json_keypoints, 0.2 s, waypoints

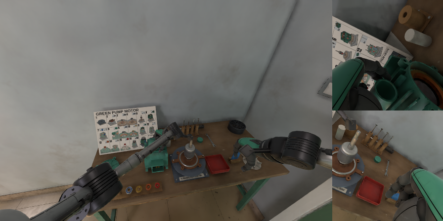R 399 -236 318, 0 -1 -100, 99 13 0, 27, tips 15 18 124, 15 76 125, 6 44 74, -10 40 66, -21 39 59. L 568 101 164, -16 39 -91, -97 -24 7, 63, tips 15 -8 124, 23 -86 125, 6 -86 125, -10 -40 66, -22 -39 60. Base. Camera 92 10 733, 83 9 -56, 11 -99 0
{"right": {"points": [399.2, -235.7, 437.9, 375.5, -239.5, 317.9, 422.2, -233.4, 317.8], "thumb": [15.3, 17.6, 124.0], "index": [14.9, 75.9, 125.4], "middle": [6.1, 43.6, 74.5], "ring": [-9.7, 39.9, 66.0], "little": [-20.9, 38.6, 59.1]}, "left": {"points": [588.0, 55.1, 273.4, 528.0, 91.3, 167.5, 608.6, 111.3, 161.4], "thumb": [15.2, -7.6, 124.1], "index": [23.2, -85.5, 125.2], "middle": [5.9, -86.3, 125.2], "ring": [-10.2, -39.9, 65.9], "little": [-21.7, -38.7, 59.8]}, "base": [0.0, 0.0, 0.000]}

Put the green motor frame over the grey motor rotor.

{"right": {"points": [399.3, -235.6, 437.9, 375.7, -239.4, 317.9, 422.3, -233.3, 317.8], "thumb": [15.4, 17.4, 124.0], "index": [14.8, 75.2, 125.7], "middle": [6.1, 43.4, 73.8], "ring": [-9.8, 39.9, 66.1], "little": [-20.7, 38.6, 59.1]}, "left": {"points": [588.8, 58.1, 273.1, 528.8, 94.3, 167.2, 609.4, 114.3, 161.1], "thumb": [15.3, -7.5, 124.0], "index": [23.3, -85.7, 125.2], "middle": [5.9, -86.1, 125.2], "ring": [-10.3, -40.2, 65.5], "little": [-21.4, -38.7, 59.8]}, "base": [-0.1, 0.0, 0.000]}
